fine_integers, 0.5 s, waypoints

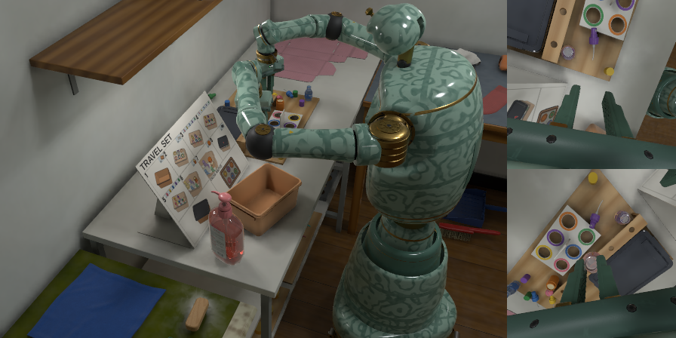R 550 -102 987, -1 1 -100, 54 84 0, 16. L 524 37 957, -8 -27 -96, -99 -10 11, 32. Base. Camera 5 1346 1898, 30 -72 -63, -93 -37 -2
55019,-10244,98664,-8770,-30048,-74,1575,52445,3709,95709,21526,-19101,1788,3199,0,0,0

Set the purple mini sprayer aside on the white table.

55002,-10271,98670,-8769,-30044,-79,0,53623,-2101,88138,21906,-15693,2496,3200,-2,-17,0
